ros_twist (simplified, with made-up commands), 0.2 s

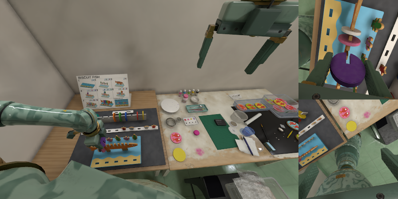R 398 -105 594, 0 0 -100, 0 -100 0, 110. L 245 322 180, 0 0 -100, 94 34 0, 54. Base. Camera 105 21 719, 67 18 -71, 26 -96 0

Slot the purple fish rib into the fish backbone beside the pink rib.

right_twist: {linear: {x: 0.000, y: 0.000, z: 0.000}, angular: {x: 0.00, y: 0.00, z: 0.00}}
right_gripper: {position: 0.110}
left_twist: {linear: {x: -0.002, y: -0.006, z: -0.023}, angular: {x: 0.00, y: 0.00, z: 0.00}}
left_gripper: {position: 0.052}
cmd_vel: {linear: {x: 0.000, y: 0.000}, angular: {z: 0.00}}
